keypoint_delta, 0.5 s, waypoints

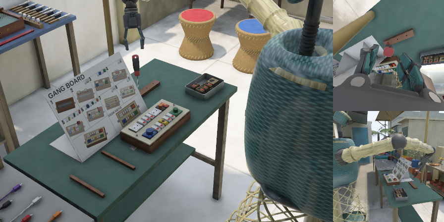R -165 886 1745, 7 90 -43, 99 0 16, 58. Base. Camera 1905, -1 59 81, 100 2 0

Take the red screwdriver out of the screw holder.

R502530485499500502499500501 B500500500
